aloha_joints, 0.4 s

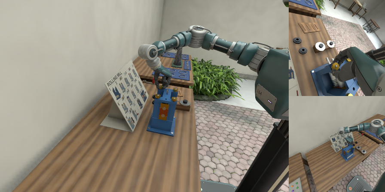R joints 102 32 -110 80 -69 114 15, 513 -188 980, 0 0 -100, -85 -53 0, 17, tips 16 32 124, 23 65 125, 5 63 125, -10 42 56, -22 42 51. Torso joints 683. Base. Camera 533 618 1362, 7 -87 -49, -99 -12 8
[1.772, 0.555, -1.914, 1.396, -1.204, 1.995, 0.256, 0.18, 0.016, 0.032, 0.124, 0.023, 0.065, 0.125, 0.005, 0.063, 0.125, -0.010, 0.042, 0.056, -0.022, 0.042, 0.051, 0.683, 0.000, 0.000, 0.000]

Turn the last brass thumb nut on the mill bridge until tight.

[1.744, 0.678, -1.882, 1.286, -0.870, 1.803, 0.935, 0.02, 0.020, 0.063, 0.108, 0.021, 0.046, 0.118, 0.005, 0.048, 0.118, -0.010, 0.043, 0.056, -0.021, 0.042, 0.051, 0.684, 0.000, 0.000, 0.000]
